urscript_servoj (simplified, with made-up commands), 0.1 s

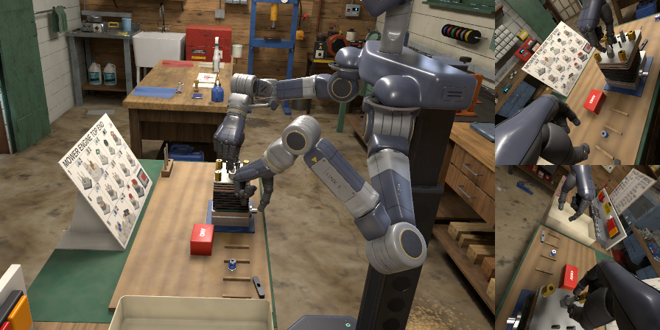R joints 27 77 -76 99 79 -69 -2, 444 24 216, 0 -1 -100, 34 94 -1, 5, tips 14 32 124, 15 62 125, 7 43 69, -10 41 62, -21 40 56. L joints 79 55 -60 121 74 -94 -9, 394 266 223, 0 0 -100, -82 57 0, 19, tips 14 -24 124, 15 -72 125, 6 -44 74, -10 -40 66, -21 -39 60. Torso joints 644. Base. Camera 457 1158 722, -4 -91 -41, -100 2 6
right: servoj([0.4752, 1.3376, -1.3216, 1.7266, 1.3870, -1.2122, -0.0319])
right: rq_move(241)
right: set_thumb([0.014, 0.032, 0.124])
right: set_index([0.015, 0.062, 0.125])
right: set_middle([0.007, 0.043, 0.069])
right: set_ring([-0.010, 0.041, 0.062])
right: set_little([-0.021, 0.040, 0.056])
left: servoj([1.3844, 0.9520, -1.0488, 2.1045, 1.2949, -1.6326, -0.1512])
left: rq_move(205)
left: set_thumb([0.014, -0.024, 0.124])
left: set_index([0.015, -0.072, 0.125])
left: set_middle([0.006, -0.044, 0.074])
left: set_ring([-0.010, -0.040, 0.066])
left: set_little([-0.021, -0.039, 0.060])
set_torso([0.644])
set_base([0.000, 0.000, 0.0000])

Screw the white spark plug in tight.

right: servoj([0.4139, 1.3320, -1.2675, 1.5325, 1.6667, -1.3198, -0.5918])
right: set_thumb([0.014, 0.033, 0.124])
right: set_middle([0.006, 0.042, 0.072])
right: set_ring([-0.010, 0.041, 0.063])
right: set_little([-0.021, 0.040, 0.058])
left: servoj([1.3823, 0.9557, -1.0452, 2.1036, 1.2984, -1.6343, -0.1492])
left: set_thumb([0.015, -0.024, 0.124])
left: set_index([0.015, -0.071, 0.126])
set_torso([0.642])
